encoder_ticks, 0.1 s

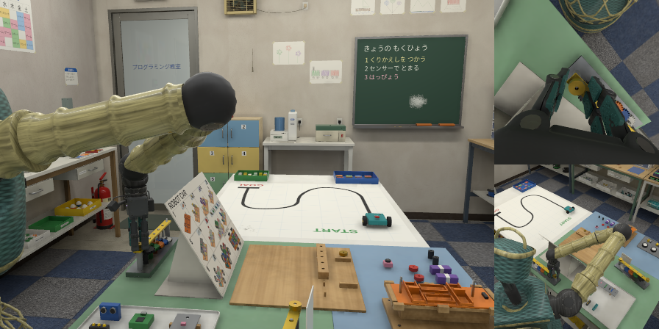R joints 111 47 54 140 -97 -66 -72, 466 -146 847, 0 0 -100, 31 95 0, 37. Torso joints 618. Base. Camera -64 -1298 1309, 63 76 -18, 77 -64 -1
3306,2583,2659,3640,945,1296,1232,37,618,0,0,2048

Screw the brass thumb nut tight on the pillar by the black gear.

3317,2579,2650,3640,952,1303,938,37,617,0,0,2048
